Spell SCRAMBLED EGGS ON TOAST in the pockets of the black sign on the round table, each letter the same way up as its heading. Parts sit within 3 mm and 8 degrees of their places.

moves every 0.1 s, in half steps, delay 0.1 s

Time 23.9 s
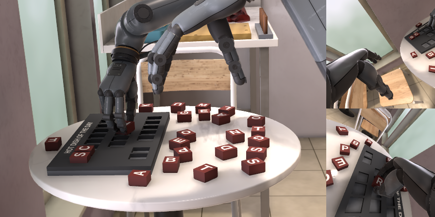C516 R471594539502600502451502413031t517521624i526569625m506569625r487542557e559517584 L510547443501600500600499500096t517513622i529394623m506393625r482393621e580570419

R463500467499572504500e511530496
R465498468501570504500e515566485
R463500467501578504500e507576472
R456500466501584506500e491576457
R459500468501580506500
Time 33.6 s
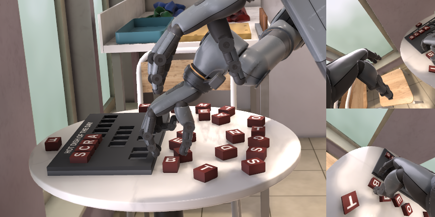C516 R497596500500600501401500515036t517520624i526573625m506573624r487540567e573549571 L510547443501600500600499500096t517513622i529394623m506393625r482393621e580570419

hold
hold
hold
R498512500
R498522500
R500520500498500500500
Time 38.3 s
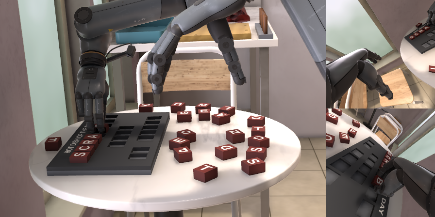C516 R456598552500600499490499401028t517524624i526569625m506569625r487542557e536521560 L510547443501600500600499500096t517513622i529394623m506393625r482393621e580570419

Rt500496500i500504500m500504500r500499504
Rt500498500r500499505
Rr500498506
R502490502500502500500t500497500i500504500m500504500r500499505
R503480504500506500500m500503500r500500504
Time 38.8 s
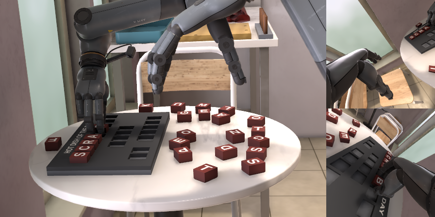C516 R456598552500600499489499401037t517520624i526574625m506574625r487540564e536521561 L510548443501600500600499500096t517513622i529394623m506393625r482393621e580570419

R510474510500520500500t500497500
R524472516500538500500e570488590
R540482526500558500500r500500501e601474604
R550494533500574502500e610464598
R551498530498576500500e604452577
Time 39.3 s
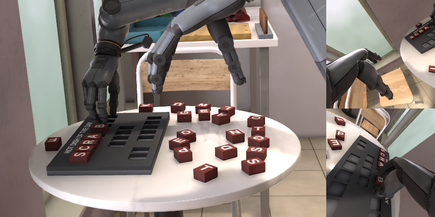C516 R464593558500600501449500414042t517517624i526576625m506576625r487540567e557516583 L510547443501600500600499500096t517513622i529394623m506393625r482393621e580570419

R546500525498572500500
R542500524498568500500
R539500522498562500500
R537500521498558500500
R535500519498556500500e548492515
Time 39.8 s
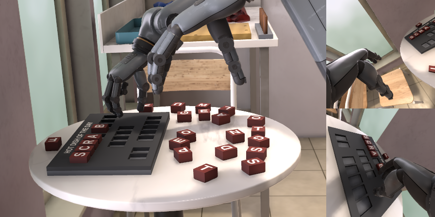C516 R476593566500600500408500460042t517517624i526576625m506576625r487540567e574503593 L510547443501600500600499500096t517513622i529394623m506393625r482393621e580570419

R533500520498554500500
R537500523500562500500
R543498528500572500500
R548498533500580500500
R553500538500590500500
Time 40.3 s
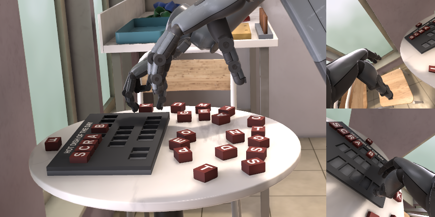C516 R487593572501600500402501521042t517517624i526576625m506576625r487540567e587505596 L510547443501600500600499500096t517513622i529394623m506393625r482393621e580570419

R558500541500598500500
R562500542500604500500
R564500542502604500500
R564502544502604498500e497528496
R564502544500602498500e493526495
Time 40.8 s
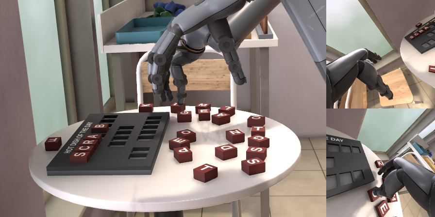C516 R502592582500600500451500587042t517517624i526576625m506576625r487540567e591508596 L510547443501600500600499500096t517513622i529394623m506393625r482393621e580570419

R564502542499604496500
R563504540499600496500
R552510534501584496500
R540516524501562496500
R523516512500536498500
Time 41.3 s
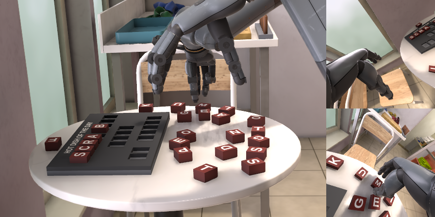C516 R518594593501600500535499594042t517517624i526576625m506576625r487540567e591515594 L510547443501600500600499500096t517513622i529394623m506393625r482393621e580570419

R509514504500516498500
R502508502
R500504500
hold
R500502500
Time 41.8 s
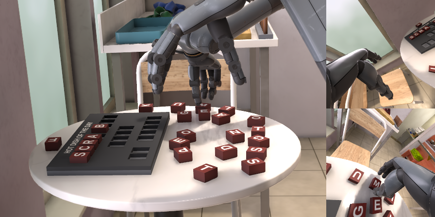C516 R520596594501600500546499589042t517517624i526576625m506576625r487540567e590519593 L510547443501600500600499500096t517513622i529394623m506393625r482393621e580570419

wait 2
R502502498
R501506496500498500500
R501514496
R500518498
R500516500
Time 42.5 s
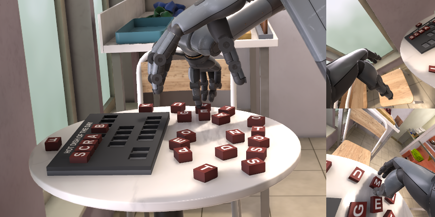C516 R520598593502600500545499589042t517517624i526576625m506576625r487540567e590520593 L510547443501600500600499500096t517513622i529394623m506393625r482393621e580570419

R500510500
R500506500
hold
hold
hold
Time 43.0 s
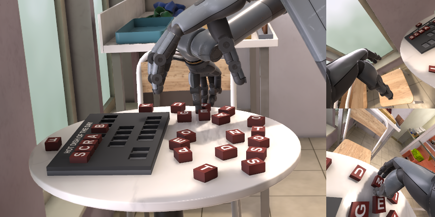C516 R520601594502600500545499589042t517517624i526576625m506576625r487540567e590522593 L510547443501600500600499500096t517513622i529394623m506393625r482393621e580570419

R500500500t500505500i499494500m500494500
R500502500
Rt500505500i499494500m500494500
R500498500t500501500i499493500m500494500
R500486498t500503499i500497499m500498499e499486504
R497472496500496500500t501509498i500497498m500497498r500500498
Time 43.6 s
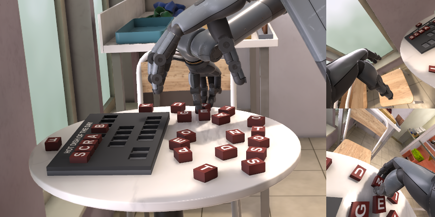C516 R520600594502600500545499589033t516520624i526569625m506569625r487540567e590522593 L510547443501600500600499500096t517513622i529394623m506393625r482393621e580570419

R481458486500484500500t502516497i500496498m500496498r500500497
R461452469500468500500i500494499r500500497
R434464448500444500500m500494498r500500497
R414482432500426500500r500500497
R402492422500416500500t501512497r500500497
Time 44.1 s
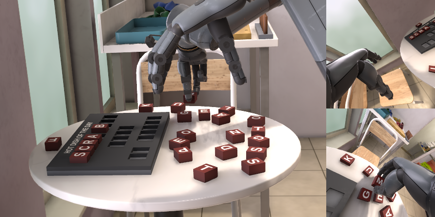C516 R509591585502600500514499599031t517523623i526570625m506570624r487540563e587518593 L510547443501600500600499500096t517513622i529394623m506393625r482393621e580570419

R398498421498412500500r500500497
R398500419498412502500e458510486
R398500419498410502500r500501497e458506486
R398500419500410502500e458508484
R398500419500412502500e455508481
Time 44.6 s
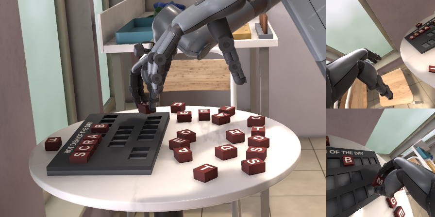C516 R479591561502600501430500572031t517522623i526570625m506570624r487541558e572522588 L510547443500600500600500500096t517513622i529394623m506393625r482393621e580570419

R400500421498414502500r500501499e450506478
R405500426498418502500
R425508442498434502500
R449518459498456502500
R473520479498476502500
